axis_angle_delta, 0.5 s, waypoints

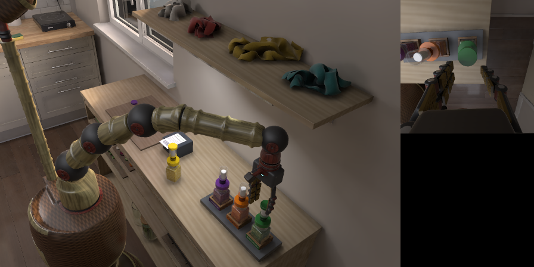R 475 -613 245, 1 0 -100, -1 -100 0, 57. Base. Camera -174 -1080 1112, 50 63 -60, 79 -61 2

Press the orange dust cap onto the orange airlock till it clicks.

position: -5.9 2.5 -3.2
base: 0.0 0.0 0.0
